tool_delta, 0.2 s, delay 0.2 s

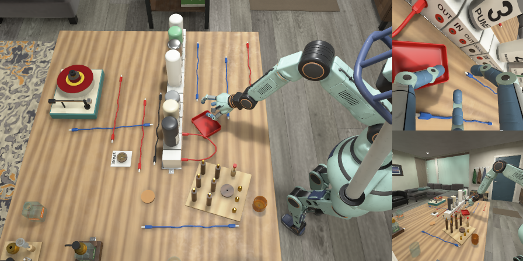R 52 1365 915, -65 70 30, 3 -37 93, 52, tips 0 -34 147, 29 17 147, -30 17 147. Base. Camera 1469, 0 87 50, 100 0 0

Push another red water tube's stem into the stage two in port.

R439586496485489518501t500500500i500500500m500500501 B500500500
